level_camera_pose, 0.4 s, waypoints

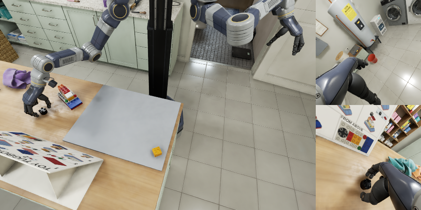R -558 682 537, 0 100 0, -63 0 -78, 49, tips 15 15 124, 24 79 126, 6 79 126, -10 40 66, -21 39 60. L 603 441 747, 0 100 0, -76 1 65, 96, tips 15 12 123, 21 -106 124, 4 -106 125, -13 -107 122, -28 -104 102. Base. Camera 702, 2 76 65, 100 -2 0
R360670384500600500437500422049t500500500i500500500m500500500r500500500l500500500 L651610437500600500424501565096t500500500i500500500m500500500r500500500l500500500 B500500500

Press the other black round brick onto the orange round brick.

R360671384499600500443500418036t500509499i500494499m500494498r500500496l500501498
